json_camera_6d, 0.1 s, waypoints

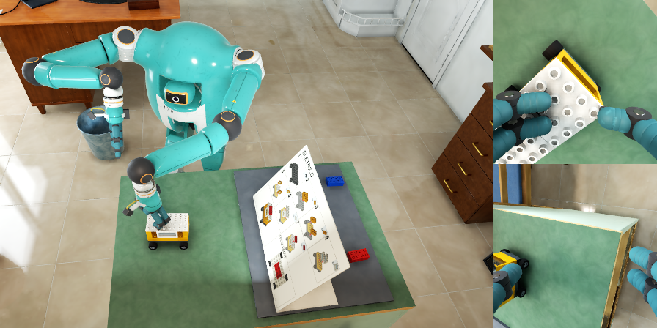R -439 -55 1260, -4 93 36, -33 -35 88, 99, tips 0 -59 146, 12 58 147, -12 58 147. L -294 172 1167, -5 66 75, -73 -53 42, 37, tips 0 27 129, 12 -27 130, -12 -27 130. Base. Camera 1964, 8 -66 -75
{"right": {"position": [-0.439, -0.055, 1.260], "rotation": [-0.944, 0.081, -0.321, -0.329, -0.352, 0.876], "gripper": 0.099, "thumb": [0.000, -0.059, 0.146], "index": [0.012, 0.058, 0.147], "middle": [-0.012, 0.058, 0.147]}, "left": {"position": [-0.294, 0.172, 1.167], "rotation": [-0.676, 0.532, -0.510, -0.735, -0.532, 0.420], "gripper": 0.037, "thumb": [0.000, 0.027, 0.129], "index": [0.012, -0.027, 0.130], "middle": [-0.012, -0.027, 0.130]}, "base": [0.000, 0.000, 0.000]}

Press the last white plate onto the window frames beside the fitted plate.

{"right": {"position": [-0.438, -0.055, 1.261], "rotation": [-0.944, 0.081, -0.321, -0.328, -0.352, 0.877], "gripper": 0.100, "thumb": [0.000, -0.059, 0.146], "index": [0.012, 0.058, 0.147], "middle": [-0.012, 0.058, 0.147]}, "left": {"position": [-0.293, 0.172, 1.167], "rotation": [-0.677, 0.532, -0.509, -0.735, -0.528, 0.425], "gripper": 0.022, "thumb": [0.000, 0.020, 0.127], "index": [0.012, -0.022, 0.128], "middle": [-0.012, -0.021, 0.129]}, "base": [0.000, 0.000, 0.000]}
